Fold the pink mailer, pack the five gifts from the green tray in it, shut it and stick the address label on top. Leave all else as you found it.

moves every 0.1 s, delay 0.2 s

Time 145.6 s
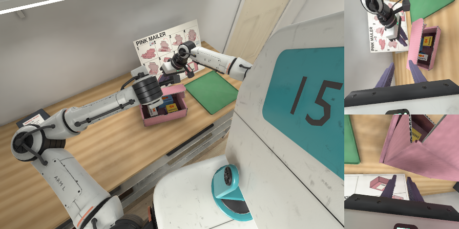C557 R494664404459591510423472442038e577597348 L481621364487570570546567442052e424595291

R499508495 L511495509500507506500
hold
L500500501
hold
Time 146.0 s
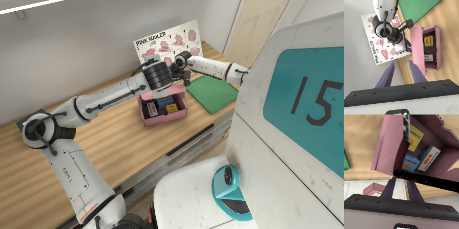C557 R491673401459590511423472442038e577600349 L489617371489570570522570433052e430591296

hold
L505510497
L510520493
R500500500 L512524492e501506503
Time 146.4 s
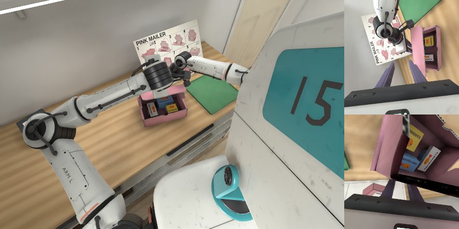C557 R491673401459590511423472442038e577600349 L489617372489570570522571433052e430591296

L510523490
L508520485
L507518481
L506519482
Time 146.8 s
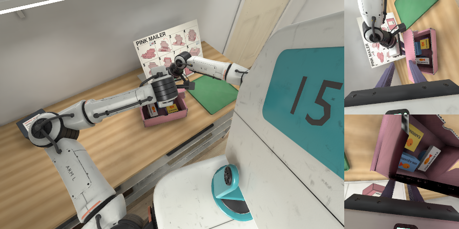C557 R491674401459591511423472442038e577600349 L494627368489570571522571433052e431594297

L504522486
L502526492499501500500
L501527497
L499528502
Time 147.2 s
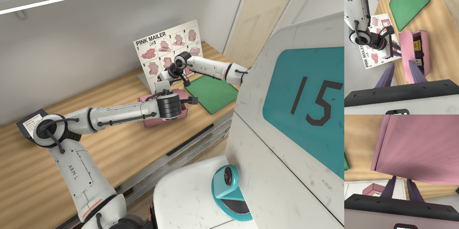C557 R491674401459591511423472442038e577600349 L496635361489570571522571433052e431598298

L498527506
L497526510
L496525513
L497525511
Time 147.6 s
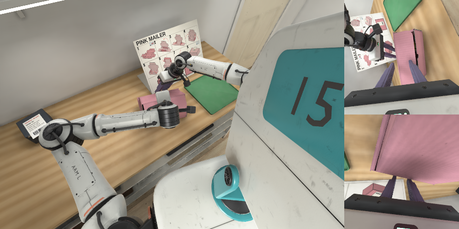C557 R491673401459590511423472442038e577600349 L496647361490570570522571433052e430605298

L498525506499500500500
L499518503493500498500
L499511500487500496500e500495500
L500507499484500495500
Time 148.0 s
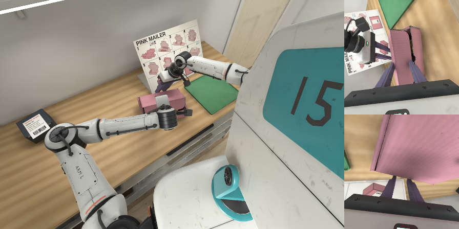C557 R491673401459590511423472442038e577600349 L495658364490571569522570432052e430611298

L500504499483500495500
L501502498483500495500
L502503495483500495500
L501504495483500495500
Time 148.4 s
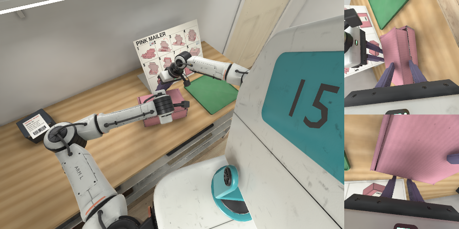C557 R491673401459590511423472442037e577600349 L495661364495585552526552419052e430609298

L501505496483500495500
L501506496483500495500
L501507496483500494500
L502511496484500495500
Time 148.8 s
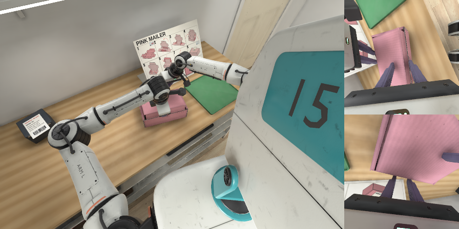C557 R491674401459591511423472442038e577600349 L496662362502595530530528409052e433608300

L502514497487500496500
L501509498493500498500
hold
hold
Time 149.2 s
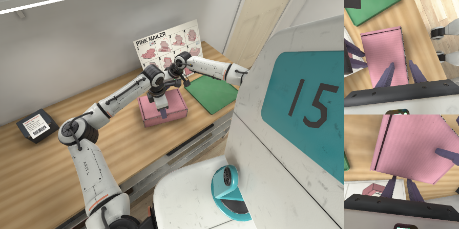C557 R491674401459591511423472442038e577601349 L496667361510599507531504405052e437611303

hold
R505481506500500500496 L497480500500499500488
R511462510 L490462498501499501500
R521458508500499500500 L473469493505497504500e479481485
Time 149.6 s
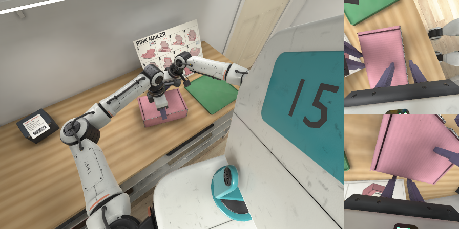C557 R491674401459591511423472442038e577600349 L496667361511599506531502405052e437611304

R529466504500497500500 L456490488508495506500
R528475500501491500500 L448501487509494507500
R523485496503486499500 L448503486509494507500
R518490494503485499500 L448502487509493507500
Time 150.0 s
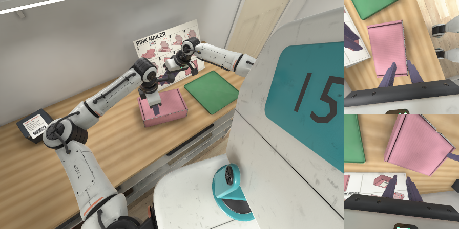C557 R499657405458590511424472441034e584592349 L485656358505599513535511407040e429605297

R514493493503484499500 L448502486508493508500
R511496493504484498500 L448502486508494508500
R510498492504484498500 L448501487509494508500
R510497492503484499500 L447501486509494507500
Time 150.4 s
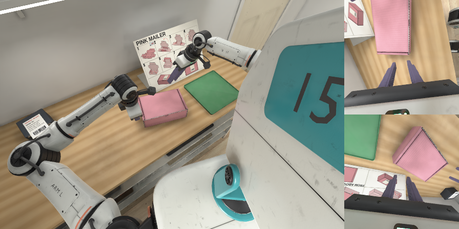C557 R508652403458590506439476424034e593590350 L462657351492596527542528414040e415606281

R510498493503484499500 L448502486509494507500
R510498494503485499500 L448502486509493508500
R509498493504485499500 L448501485509493508500
R509498492504484499500 L448500485509494507500
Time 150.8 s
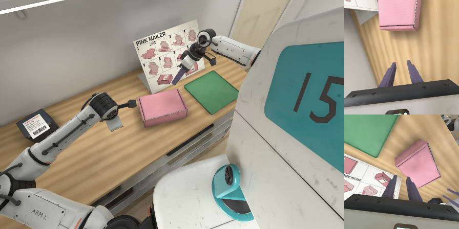C557 R512651400459591501459482410034e597590350 L439658344478590539545544423040e407608261

R510498493503484498500 L447501486509494507500
R510498493503484498500 L447501486509494507500
R510498493504484499500 L448501485509493508500
R510498493504484499500 L448500484509493508500
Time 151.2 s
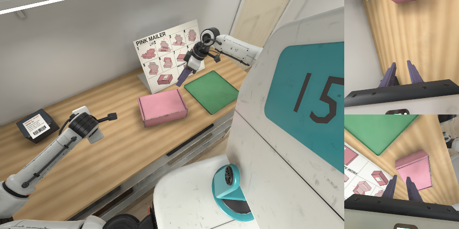C557 R516650397461592497482488402034e600590350 L416658337464580548547559434040e404609240

R510498493503485499500 L449500485509494507500e506498463
R509498493503485499500 L448500485509494507500e507498466
R510498493504484499500e504495499 L448500484509494507500e507498471
R511497493504484498500e505494498 L448499484510494508500
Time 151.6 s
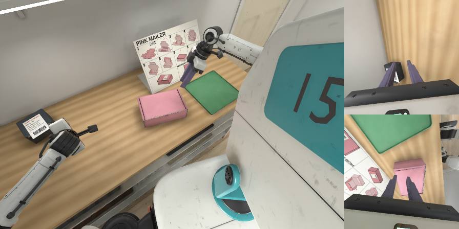C557 R521649394463593493505494400034e603591350 L394659330451569554545573448040e406607222

R510498494503486499500 L452499485509494507500
R505500496501491499500 L471501490505496504500
L490500497
R500500500500500500500
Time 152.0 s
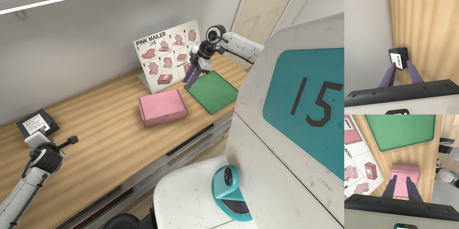C557 R525648391467594490528500404034e605590349 L371658323439555557540584462040e409606211

hold
hold
L492507510
L484513518500501500500
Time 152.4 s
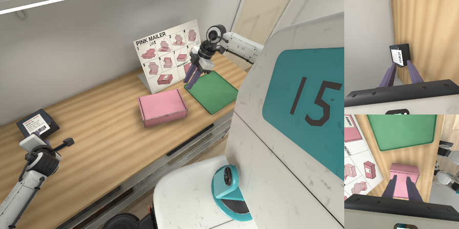C557 R526648390467594489531500405034e605590349 L369658322437553557539585464040e410606210

L483516519
L485513515
L488510511
L491508508
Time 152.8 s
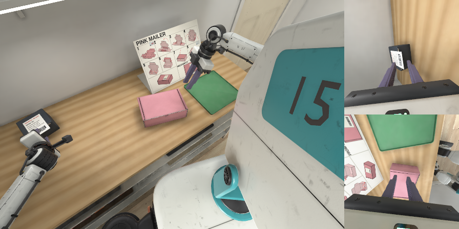C557 R526648391467594489531500405034e605590349 L363663328438553557539585464040e407607216

L495504505
hold
hold
hold
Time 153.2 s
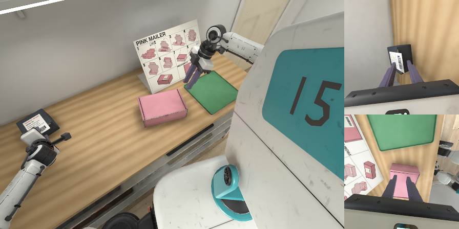C557 R526648390467594489531500405034e605590349 L359666331438553558539585464040e406608221

L500500499500500500460
hold
hold
hold
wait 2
